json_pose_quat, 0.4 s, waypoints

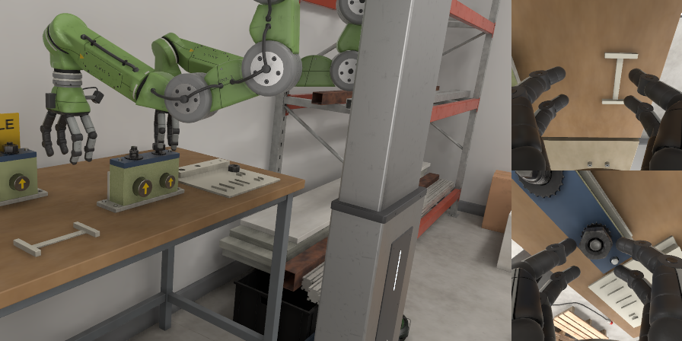R 501 41 149, 0 0 -100, 81 -59 0, 43, tips 19 -30 146, 18 29 147, -18 29 146, -18 -29 146. L 487 352 164, -1 0 -100, -100 -1 1, 70, tips 18 43 146, 18 -43 146, -18 -43 146, -18 43 147. Base. Camera -428 957 426, 54 -80 -25, -81 -58 9
{"right": {"position": [0.501, 0.041, 0.149], "rotation": [0.001, -0.892, -0.452, 0.001], "gripper": 0.043, "thumb": [0.019, -0.030, 0.146], "index": [0.018, 0.029, 0.147], "middle": [-0.018, 0.029, 0.146], "ring": [-0.018, -0.029, 0.146]}, "left": {"position": [0.487, 0.352, 0.164], "rotation": [0.002, 0.711, -0.703, -0.001], "gripper": 0.070, "thumb": [0.018, 0.043, 0.146], "index": [0.018, -0.043, 0.146], "middle": [-0.018, -0.043, 0.146], "ring": [-0.018, 0.043, 0.147]}, "base": [0.000, 0.000, 0.000]}

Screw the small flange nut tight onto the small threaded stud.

{"right": {"rotation": [0.001, -0.891, -0.454, 0.001], "gripper": 0.036, "thumb": [0.019, -0.025, 0.146], "index": [0.018, 0.024, 0.147], "middle": [-0.018, 0.024, 0.146], "ring": [-0.018, -0.024, 0.147]}, "left": {"rotation": [-0.001, 0.713, -0.702, -0.001], "ring": [-0.018, 0.044, 0.147]}}
